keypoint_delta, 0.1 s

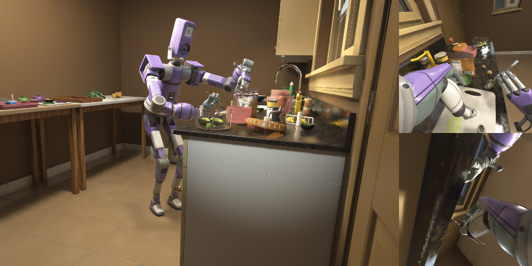R 108 104 1611, 13 -19 -97, 56 -80 23, 0, tips 16 40 124, 22 53 126, 4 53 124, -12 48 121. L 251 46 1698, -39 92 -8, -20 0 98, 42, tips 15 -7 124, 15 -86 125, 6 -43 74, -10 -40 66. Base. Camera 1099, 1 19 98, 100 -4 0

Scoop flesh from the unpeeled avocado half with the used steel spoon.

R503507493497498500499499500t501510496i499493497m500498500r500499499 L536496527522508502515508510t500500500i500500500m500500500r500501499 B500500500
